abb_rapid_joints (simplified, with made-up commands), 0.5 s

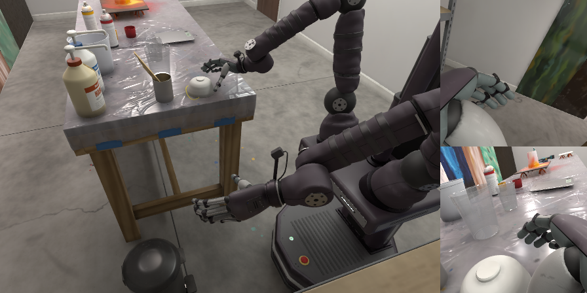R joints 39 -9 13 127 54 -28 0, 493 -524 955, 79 -7 -61, 2 -99 13, 114, tips 15 -38 129, 21 122 133, 4 122 133, -13 123 128, -30 123 110. L joints -20 15 -10 122 -20 -18 68, 656 83 971, 36 -79 -50, -91 -40 -1, 114, tips 15 24 137, 21 -109 141, 4 -109 140, -13 -110 136, -28 -111 118. Torso joints 382. Camera 804 543 1550, -24 -71 -66, -95 32 0
T_ROB_R: MoveAbsJ [39.4,-8.7,13.3,126.8,54.0,-28.4,0.3], v10, fine, tool0;
T_ROB_R: g_MoveTo 114.2;
T_ROB_R: Set_thumb [15.2,-37.8,129.5];
T_ROB_R: Set_index [20.8,122.0,132.6];
T_ROB_R: Set_middle [3.9,122.3,132.9];
T_ROB_R: Set_ring [-12.5,123.4,128.2];
T_ROB_R: Set_little [-29.7,123.5,109.6];
T_ROB_L: MoveAbsJ [-19.7,14.8,-10.4,122.5,-20.3,-18.1,67.7], v10, fine, tool0;
T_ROB_L: g_MoveTo 114.2;
T_ROB_L: Set_thumb [15.1,24.4,137.4];
T_ROB_L: Set_index [21.0,-109.3,140.6];
T_ROB_L: Set_middle [4.0,-109.3,140.5];
T_ROB_L: Set_ring [-12.5,-110.0,135.9];
T_ROB_L: Set_little [-28.1,-111.1,118.1];
Set_torso [381.9];

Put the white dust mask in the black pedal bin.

T_ROB_R: MoveAbsJ [37.7,-0.7,14.2,123.9,50.5,-34.1,4.1], v100, fine, tool0;
T_ROB_R: Set_thumb [15.1,-38.0,129.3];
T_ROB_R: Set_index [20.8,122.1,132.5];
T_ROB_R: Set_middle [3.9,122.4,132.8];
T_ROB_R: Set_ring [-12.6,123.1,128.4];
T_ROB_R: Set_little [-29.3,123.8,109.0];
T_ROB_L: MoveAbsJ [-19.7,14.7,-10.4,122.5,-20.3,-18.1,67.7], v10, fine, tool0;
